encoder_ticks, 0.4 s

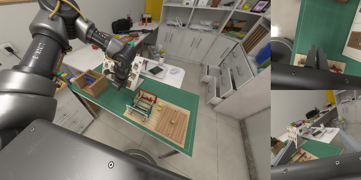R joints -39 57 65 132 -38 16 -89, 413 -438 383, 83 55 -7, 54 -83 -15, 110. L joints 115 20 -126 119 -74 5 81, 470 261 180, 6 30 -95, 98 -19 1, 6. Torso joints 706. Base. Head 18 49. Camera 124 24 645, 62 20 -76, 31 -95 0
1607,2697,2785,3551,1619,2234,1041,110,3359,2280,610,3402,1210,2110,2964,6,706,0,0,2048,2255,2609

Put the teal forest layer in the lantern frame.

1607,2698,2785,3551,1619,2235,1041,110,3345,2107,641,3385,1256,2158,3120,8,706,0,0,2048,2254,2609
